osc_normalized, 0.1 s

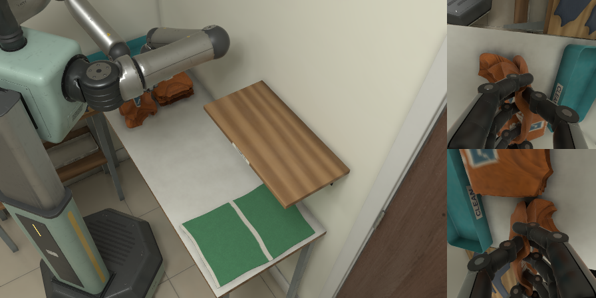R 488 -92 909, 19 33 -92, -58 -72 -38, 1, tips 0 -5 144, 23 -3 144, 0 14 148, -23 2 145. L 410 -33 905, 26 26 -93, 55 75 37, 4, tips 0 9 144, 23 6 143, 0 -13 147, -23 -1 146. Base. Camera -624 -837 2130, 59 21 -78, 35 -94 1

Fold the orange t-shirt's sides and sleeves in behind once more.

[-0.007, -0.009, -0.019, -0.018, 0.014, 0.007, 1.00, 0.000, 0.000, 0.000, 0.000, 0.000, 0.000, 0.000, 0.000, 0.000, 0.000, 0.000, 0.000, -0.006, -0.011, -0.021, -0.016, 0.015, 0.002, 1.00, 0.000, 0.000, 0.000, 0.000, 0.000, 0.000, 0.000, 0.000, 0.000, 0.000, 0.000, 0.000, 0.000, 0.000, 0.000]
